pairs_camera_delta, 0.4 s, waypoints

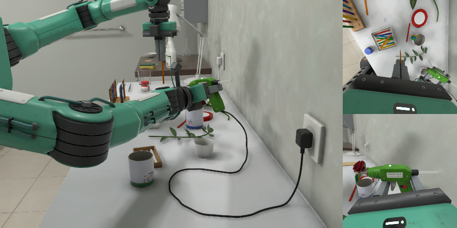R 126 -76 1068, 69 -21 69, 66 -18 -73, 55. L -36 -200 1185, 4 95 31, 90 10 -43, 1. Base. Camera 438, -4 -95 -30

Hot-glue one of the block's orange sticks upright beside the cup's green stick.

R: position x=+0 y=+0 z=+0 rotation rx=+0.0 ry=+0.0 rz=-0.1 grip=-1 | L: position x=+74 y=+29 z=-90 rotation rx=-0.1 ry=+7.5 rz=+2.5 grip=-1 | base forward=+0 left=+0 turn_left=+0.0
